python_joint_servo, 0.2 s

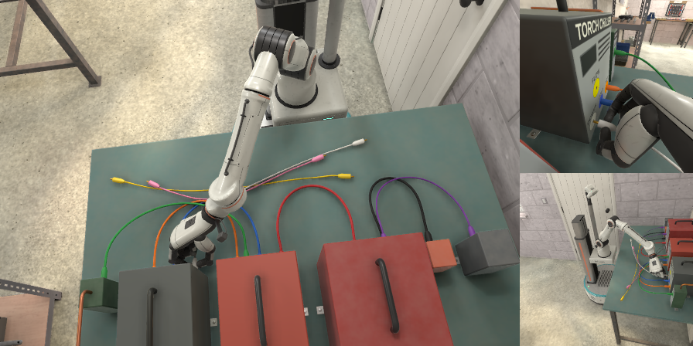R joints 29 28 88 -60 34 106, 720 -427 831, 53 -5 -85, -8 -100 1, 1, tips 23 49 155, 26 80 156, 9 63 89, -14 61 79, -31 59 72. Torso joints 310. Base. Camera 963 -173 2021, -40 -1 -92, 13 99 -7
arm.servo_j([0.498, 0.497, 1.544, -1.039, 0.597, 1.850])
arm.gripper.move(0.001)
arm.move_thumb(0.023, 0.049, 0.155)
arm.move_index(0.026, 0.080, 0.156)
arm.move_middle(0.009, 0.063, 0.089)
arm.move_ring(-0.014, 0.061, 0.079)
arm.move_little(-0.031, 0.059, 0.072)
torso.move(0.310)
base.move(0.000, 0.000, 0.000)

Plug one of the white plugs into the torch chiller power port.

arm.servo_j([0.495, 0.504, 1.534, -1.038, 0.600, 1.849])
arm.gripper.move(0.000)
arm.move_thumb(0.026, 0.062, 0.149)
arm.move_index(0.028, 0.069, 0.151)
arm.move_middle(0.009, 0.063, 0.090)
arm.move_ring(-0.015, 0.061, 0.079)
arm.move_little(-0.030, 0.059, 0.073)
